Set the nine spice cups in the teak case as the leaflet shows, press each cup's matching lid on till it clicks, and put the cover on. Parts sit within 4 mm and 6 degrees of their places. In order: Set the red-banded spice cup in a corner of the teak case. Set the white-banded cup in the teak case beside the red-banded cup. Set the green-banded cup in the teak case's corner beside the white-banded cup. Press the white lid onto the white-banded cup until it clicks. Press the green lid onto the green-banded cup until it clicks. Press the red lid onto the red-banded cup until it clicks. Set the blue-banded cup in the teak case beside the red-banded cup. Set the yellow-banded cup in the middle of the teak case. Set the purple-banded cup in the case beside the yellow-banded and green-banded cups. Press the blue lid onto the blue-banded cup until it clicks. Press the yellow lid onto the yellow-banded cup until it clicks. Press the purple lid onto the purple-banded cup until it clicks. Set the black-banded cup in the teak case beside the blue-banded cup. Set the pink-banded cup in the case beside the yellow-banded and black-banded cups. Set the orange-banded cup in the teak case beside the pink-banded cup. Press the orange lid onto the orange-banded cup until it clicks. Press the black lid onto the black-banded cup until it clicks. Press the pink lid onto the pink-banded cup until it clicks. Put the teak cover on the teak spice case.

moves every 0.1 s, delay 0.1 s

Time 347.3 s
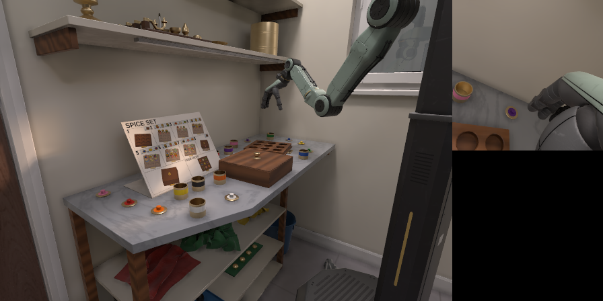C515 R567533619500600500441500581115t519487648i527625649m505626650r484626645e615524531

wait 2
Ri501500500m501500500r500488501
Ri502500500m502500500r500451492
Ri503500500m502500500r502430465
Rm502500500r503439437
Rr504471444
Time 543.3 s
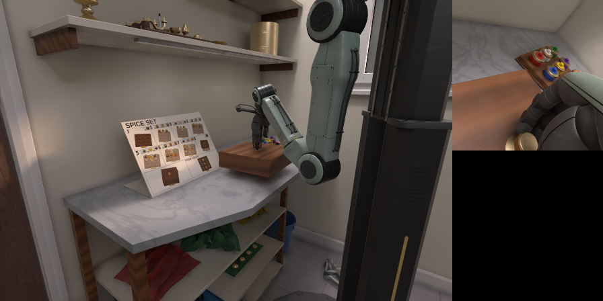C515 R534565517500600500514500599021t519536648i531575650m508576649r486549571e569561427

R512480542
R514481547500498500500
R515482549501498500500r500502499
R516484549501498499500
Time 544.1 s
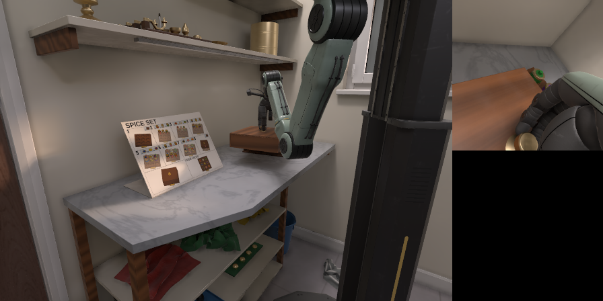C515 R546552558500600498508502600021t519536648i531575649m508576649r486552568e562554464

R515497550502498500500
R515498550501498500500
R515499551501498500500
R515498551502498500500
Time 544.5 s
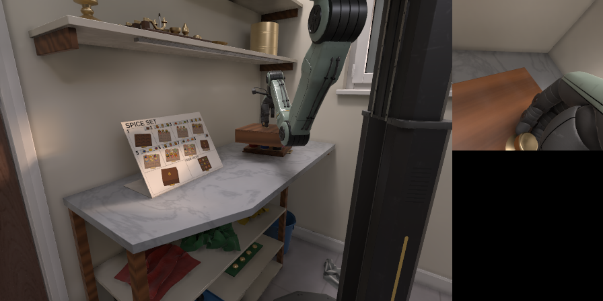C515 R554552580500600498504502600021t519536648i531575649m508576649r486552568e564546480

R515498551502498500500
R514498550502498500500
R514500548502498500500
R513503545502498500500
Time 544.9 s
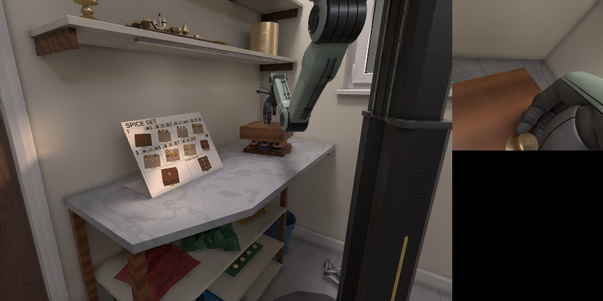C515 R561552602500600498501502600021t519536648i531575649m508576649r486552568e567535495

R509506533502498500500
R505508520
R502505509502499501500
hold
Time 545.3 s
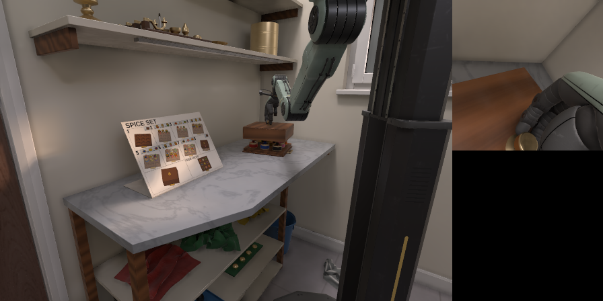C515 R565555616500600498498502600021t519536648i531575649m508576649r486552568e570525504

hold
R498500498
R499500499
R499503499500501499500
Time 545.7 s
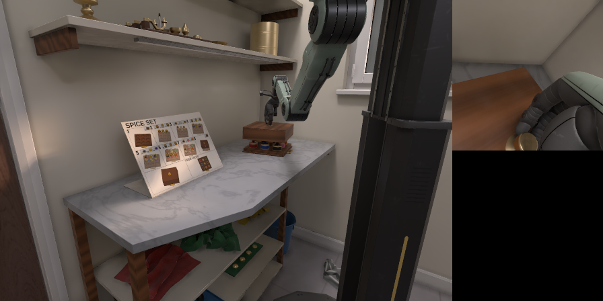C515 R565556616499600499497501600021t519536648i531575649m508576649r486552568e570525504

R499508499
R499512499500501499500
R499514500
R499515500
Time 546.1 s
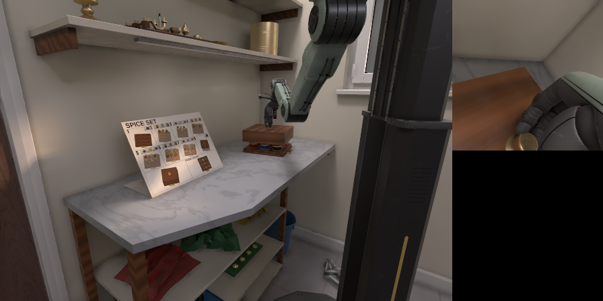C515 R564560616501600499499501600021t519536648i531575649m508576649r486552568e570526503

R500515499
R501513499
R501510499
R500504499
